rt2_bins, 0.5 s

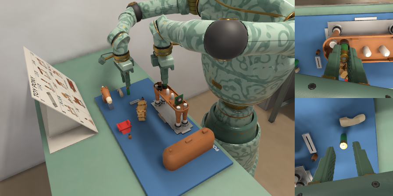R 482 -235 86, 0 0 -100, -1 -100 0, 30. L 379 -66 156, -1 0 -100, 27 96 0, 13. Base. Camera 740 539 657, -32 -70 -64, -87 48 -8

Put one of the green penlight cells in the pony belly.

0 128 128 124 128 128 128 185 128 128 126 128 128 128 255 128 128 128
